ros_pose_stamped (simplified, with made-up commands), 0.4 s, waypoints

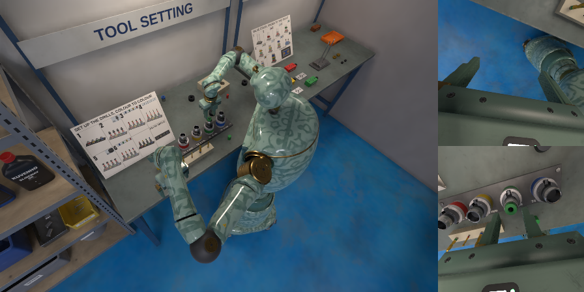R 379 -121 159, 0 -1 -100, -55 -84 0, 40. L 353 354 242, 0 0 -100, -42 -91 0, 110. Base. Camera 120 653 1069, 13 -54 -83, -94 -33 7
right_pose: {position: {x: 0.3786, y: -0.1207, z: 0.1591}, orientation: {x: 0.958, y: -0.286, z: 0.003, w: 0.002}}
right_gripper: {position: 0.0401}
left_pose: {position: {x: 0.3528, y: 0.3537, z: 0.2423}, orientation: {x: -0.976, y: 0.216, z: 0.003, w: 0.001}}
left_gripper: {position: 0.1100}
base: {forward: 0.0000, left: 0.0000, turn_left: 0.000}

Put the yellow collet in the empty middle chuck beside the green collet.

right_pose: {position: {x: 0.3782, y: -0.1207, z: 0.1625}, orientation: {x: 0.958, y: -0.286, z: 0.002, w: 0.003}}
left_pose: {position: {x: 0.3528, y: 0.3536, z: 0.2423}, orientation: {x: -0.976, y: 0.216, z: 0.003, w: 0.001}}
base: {forward: 0.0028, left: 0.0028, turn_left: 0.012}
